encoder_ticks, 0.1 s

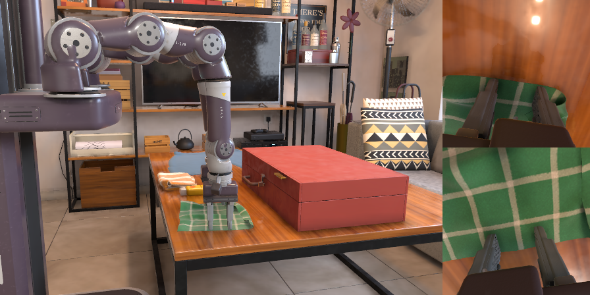R joints -16 79 4 94 1 3 -66, 415 -90 13, 0 0 -100, 99 -15 0, 44. L joints -11 83 0 90 -2 8 100, 445 113 13, 0 1 -100, 100 -7 0, 44. Torso joints 622. Base. Camera 184 -1076 423, 23 96 -18, 97 -23 0
1871,2951,2095,3114,2054,2077,1296,44,1919,2988,2043,3069,2021,2140,3186,44,622,0,0,2048

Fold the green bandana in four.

1870,2954,2095,3111,2055,2078,1295,37,1919,2990,2042,3066,2023,2142,3183,36,622,0,0,2048
